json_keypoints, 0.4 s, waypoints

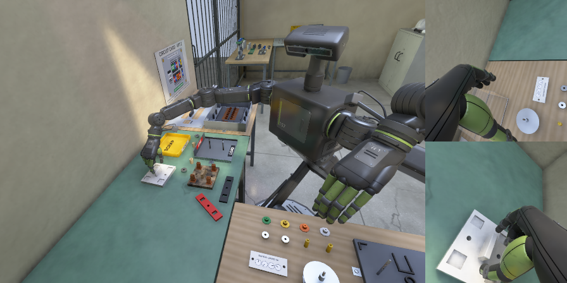R 646 -263 909, 1 -1 -100, 70 71 0, 40, tips 15 9 124, 14 84 125, 6 44 74, -10 40 66, -21 39 60. L 337 372 1172, 0 0 -100, -100 0 0, 96, tips 15 12 123, 21 -106 124, 4 -106 125, -13 -107 122, -28 -104 102. Base. Camera 675 517 1537, -31 -75 -58, -89 44 -8
{"right": {"points": [645.2, -262.1, 1028.7, 625.1, -284.4, 908.6, 667.2, -241.3, 908.7], "thumb": [15.1, 8.8, 124.4], "index": [14.5, 84.4, 125.1], "middle": [6.1, 43.5, 74.0], "ring": [-9.8, 40.1, 66.3], "little": [-21.4, 39.0, 59.6]}, "left": {"points": [336.7, 372.1, 1291.7, 278.5, 371.9, 1171.8, 394.5, 371.9, 1171.6], "thumb": [15.1, 12.0, 123.1], "index": [21.1, -105.7, 124.2], "middle": [4.0, -106.2, 125.3], "ring": [-12.5, -106.9, 121.5], "little": [-28.1, -104.4, 102.2]}, "base": [0.0, 0.0, 0.000]}

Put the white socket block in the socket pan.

{"right": {"points": [648.7, -259.4, 1010.9, 628.3, -281.5, 890.9, 670.7, -238.9, 890.9], "thumb": [15.2, 9.0, 124.4], "index": [14.8, 84.7, 125.3], "middle": [6.1, 43.5, 74.1], "ring": [-9.9, 40.2, 65.8], "little": [-20.7, 39.1, 59.2]}, "left": {"points": [337.1, 372.3, 1291.5, 279.0, 372.1, 1171.5, 395.0, 372.1, 1171.4]}, "base": [0.1, 0.0, 0.000]}
